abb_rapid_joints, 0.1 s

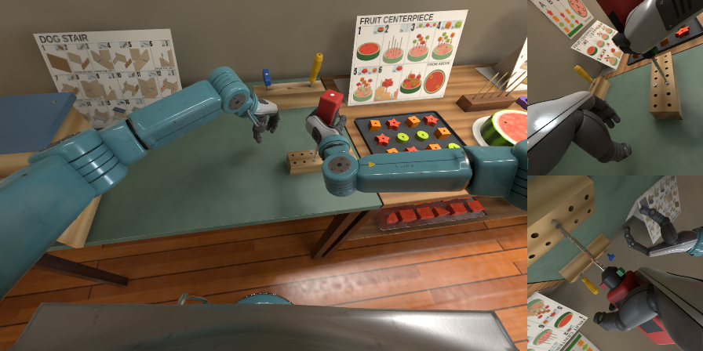R joints 76 36 -107 109 -27 -79 19, 588 -178 997, 81 -59 -3, 59 81 -4, 0, tips 27 22 126, 20 40 105, 5 34 94. L joints 69 14 -69 75 49 -60 20, 588 3 915, 0 0 -100, -80 60 0, 40, tips 15 -19 124, 21 -74 125, 4 -75 125. Torso joints 328. Base. Camera 132 1 1372, 56 1 -83, 2 -100 0
T_ROB_R: MoveAbsJ [76.2,36.1,-106.5,109.2,-27.3,-79.1,18.8], vmax, fine, tool0;
T_ROB_R: g_MoveTo 0.0;
T_ROB_R: Set_thumb [26.5,22.5,125.6];
T_ROB_R: Set_index [20.3,40.3,105.0];
T_ROB_R: Set_middle [5.3,34.2,93.9];
T_ROB_L: MoveAbsJ [69.2,14.5,-69.4,74.8,49.1,-59.5,19.8], vmax, fine, tool0;
T_ROB_L: g_MoveTo 40.4;
T_ROB_L: Set_thumb [14.8,-19.0,124.3];
T_ROB_L: Set_index [21.2,-74.2,125.2];
T_ROB_L: Set_middle [4.0,-74.5,125.1];
Set_torso [328.3];
Set_base [0.0,0.0,0.0];

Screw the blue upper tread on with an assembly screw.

T_ROB_R: MoveAbsJ [75.9,36.1,-106.5,108.9,-27.3,-78.9,19.1], vmax, fine, tool0;
T_ROB_R: Set_thumb [27.7,28.2,125.2];
T_ROB_R: Set_index [19.3,31.1,97.7];
T_ROB_R: Set_middle [5.2,26.7,76.9];
T_ROB_L: Set_thumb [14.9,-18.9,124.3];
T_ROB_L: Set_middle [4.0,-74.6,125.0];
